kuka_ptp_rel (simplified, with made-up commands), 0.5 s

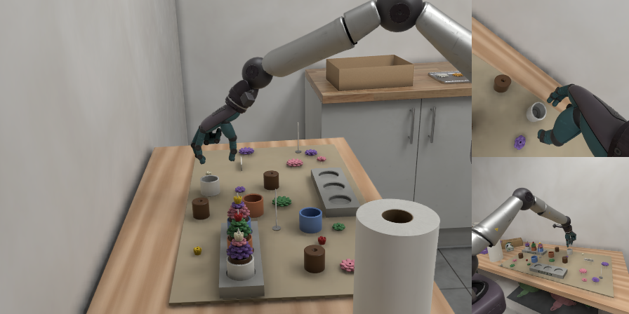R joints 5 55 -7 59 25 32 -28, 773 -74 106, -1 0 -100, 100 6 -1, 59, tips 15 10 124, 24 83 125, 6 84 125, -10 40 66, -22 39 60. Torso joints 719. Base. Camera 623 1150 575, 8 -93 -36, -100 -6 -5

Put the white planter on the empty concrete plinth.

PTP_REL {A1 -0.40, A2 3.32, A3 -0.30, A4 -4.19, A5 -0.42, A6 0.73, A7 0.97}
GRIP(59.6)
